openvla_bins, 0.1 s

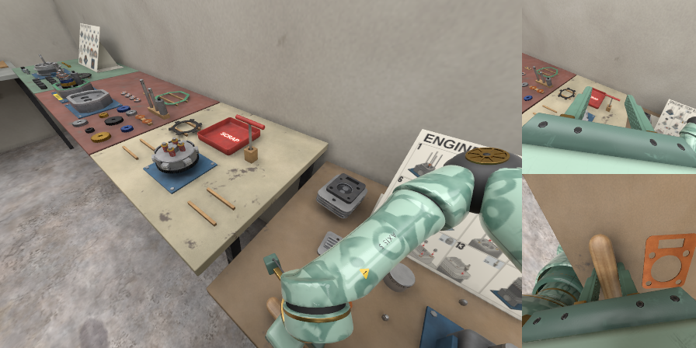R 60 301 381, -3 72 70, 71 -47 52, 29. L -238 -207 170, 40 -40 83, 91 27 -31, 60. Base. Head 0 41. Camera 495, 0 -74 -67

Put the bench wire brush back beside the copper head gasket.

128 128 128 128 128 128 138 128 128 128 128 128 128 138 128 128 128 128 128
